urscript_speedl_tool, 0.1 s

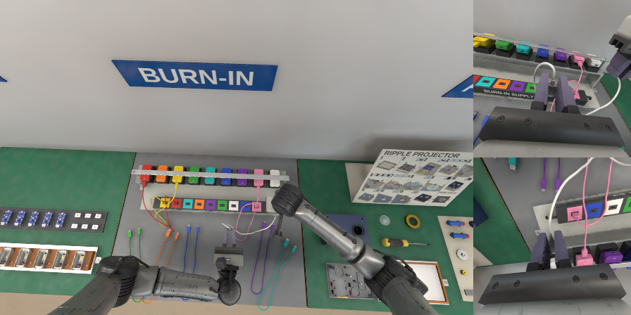R 147 766 99, 0 100 0, -100 0 4, 11. L -23 765 15, 4 6 100, 100 -1 -4, 15. Base. Head 0 69. Camera 941, 0 93 36, 100 0 0

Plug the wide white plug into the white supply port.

speedl(in_tool([-0.008, 0.024, 0.048, 0.00, 0.00, 0.00]), a=5) # right
rq_move(254) # right
speedl(in_tool([-0.159, -0.021, 0.132, 0.01, -0.05, 0.04]), a=5) # left
rq_move(255) # left
set_base([0.000, 0.000, 0.00])
set_head([0.00, 0.00])
